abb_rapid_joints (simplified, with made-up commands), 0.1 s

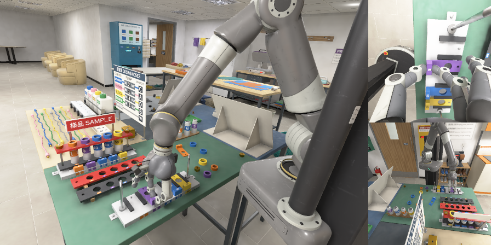R joints -62 24 5 124 -6 31 37, 235 424 859, 0 10 -100, 94 35 3, 9, tips 0 -18 175, 30 95 176, 0 14 178, -30 95 176. Torso joints 725. Base. Camera -275 549 1347, 86 -35 -37, -35 -94 8
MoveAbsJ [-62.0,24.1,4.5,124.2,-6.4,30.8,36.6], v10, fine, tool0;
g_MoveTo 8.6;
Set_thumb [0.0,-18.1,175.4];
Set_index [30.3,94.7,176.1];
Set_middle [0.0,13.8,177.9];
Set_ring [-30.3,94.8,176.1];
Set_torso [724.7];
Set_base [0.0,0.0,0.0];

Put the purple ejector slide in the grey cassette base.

MoveAbsJ [-61.7,24.8,4.6,123.7,-6.2,31.3,36.4], v30, fine, tool0;
g_MoveTo 0.0;
Set_thumb [0.0,-9.3,171.9];
Set_index [30.3,94.4,176.2];
Set_middle [0.0,-0.9,171.7];
Set_ring [-30.3,94.4,176.2];
